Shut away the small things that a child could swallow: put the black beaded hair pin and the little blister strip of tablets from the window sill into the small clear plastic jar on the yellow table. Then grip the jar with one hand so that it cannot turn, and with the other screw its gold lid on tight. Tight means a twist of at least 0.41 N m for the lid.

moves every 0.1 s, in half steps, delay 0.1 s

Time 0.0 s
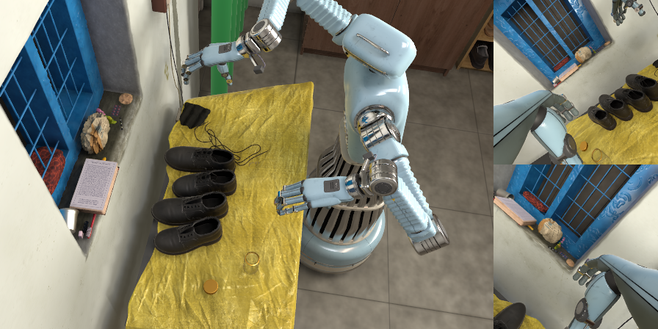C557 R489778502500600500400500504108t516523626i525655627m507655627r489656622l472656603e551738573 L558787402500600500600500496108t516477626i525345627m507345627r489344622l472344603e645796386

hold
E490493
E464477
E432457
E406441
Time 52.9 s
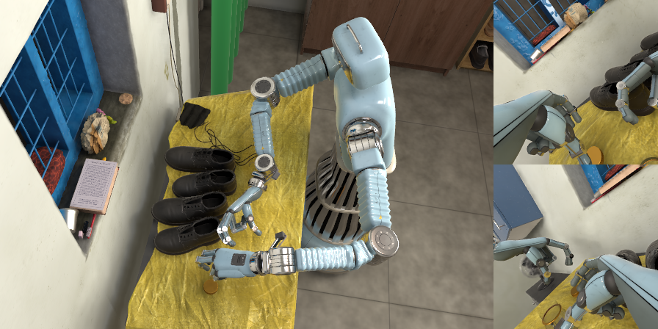C557 R522845403540538417410500456074t516543628i525634627m506634627r491563571l479561563e538823532 L503840374501600500598499480067t516453628i526369627m506369627r491437572l480439563e611805381

L473522486499502502500
L484512491
hold
hold
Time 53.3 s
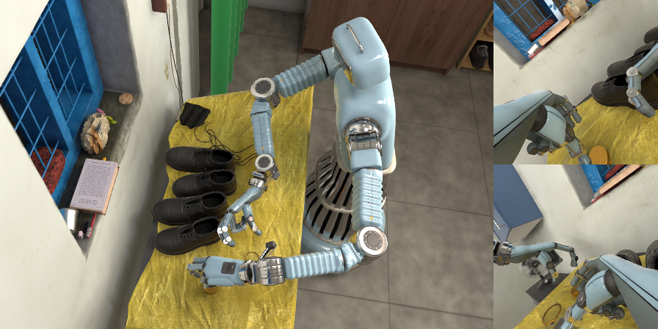C557 R522845403540538417410500457074t516543628i525634627m506634627r491563571l479561563e539824532 L498845371501600501598500478067t516453628i526369627m506369627r491437572l480439563e604806381

hold
L499498502
Rt500501500i500498500m500499500 Lt500499500i500501500m500501500
R504504495t500502500 L500506500
R508512486t500506501i500495501m500496500r500500497l501500498 L501520498t500494500i500504500m500504500r499500497l500500498
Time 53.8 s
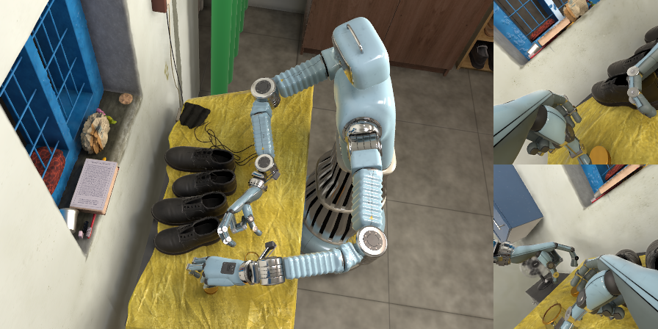C557 R522845403540538417410500457073t516544628i525633627m506634627r491563571l479561563e539824532 L498845371500600500598500479067t516453628i526369627m506369627r491437572l480439563e604806381

R514522473t500503501i500498501m500498500r500499500l501500500 L501540496t500498500i500502500m500502500r500500499l501500500
R520530460t500507501i500495501m500495500r500500497l501500497e525520457 L499556496t500493500i500505500m500505500r500500497l500500497
R523534455t500499500i500501500m501500500r500500502l500500501e530522452 L499560496t500501500i500499500m501500500r500500502l501500501
R522532458t500498499e531522455 L499554496i500499500
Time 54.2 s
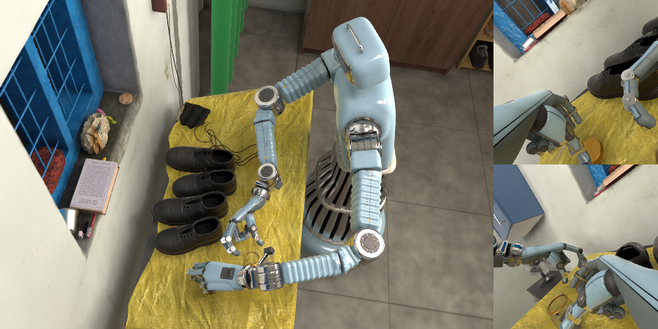C557 R525851396541537417410500456063t516550629i525629628m506630627r491563570l480561561e542827526 L497855370500600500598500478058t516448628i526373627m506373627r491437570l479439561e604811382

R518526466m500502500 L501544498i500498500m500498500
R513520475i500500499m500499500 L502532501t500499500i500501500m500501500
R509514482t500505500i500496500m500495500 L500520500t500496500i500505500m500505500
R507508490m500495500 L500510500m500505500
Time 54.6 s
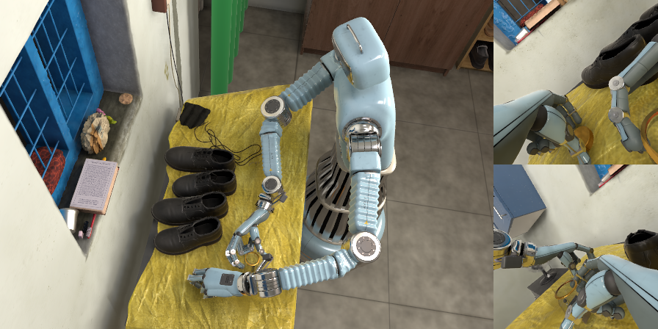C557 R528857388541537417410500456067t516547628i525630627m507631627r491563572l479561562e549832518 L497864369500600500598500478060t516449628i526372627m507372627r491437572l480439562e603816383

Rt500505500i500495500m500495500 L501504502t500496500i500505500m500505500
R502500501t500505500i500495500m500495500 L501500502t500496499i500505500m500505500
Rt500505500i500495500m500495500 Lt500496499i500505500m500505500
Rt500505500i500495500m500495500 Lt500496499i500505500m500505500
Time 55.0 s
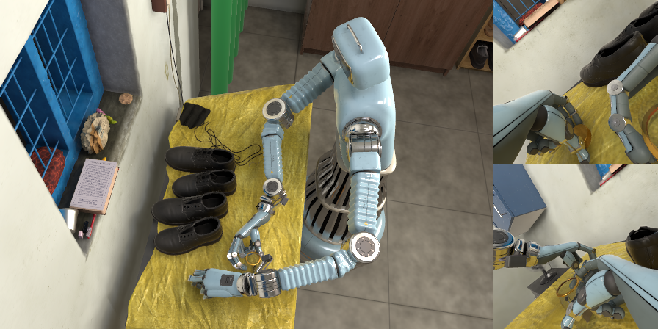C557 R529857387540537417410500457054t516553628i525624628m507624627r491563572l479561562e550833516 L497865369500600500598500478048t516444628i526379627m507379627r491437572l480439563e603818383

Rt500499500i500495500m500500499 Lt500495499i500505500m500505500
Rt500499500i500500499 Lt499500500i500501500m499500500
Rt500508500i500496500m500494499r500500498l501500498 Lt500492500i499505500m500505499r500500498l500500499
Rt501518499i499491499m499489499r500499496l501500496 Lt500485499i499510499m500510498r500501496l501500496
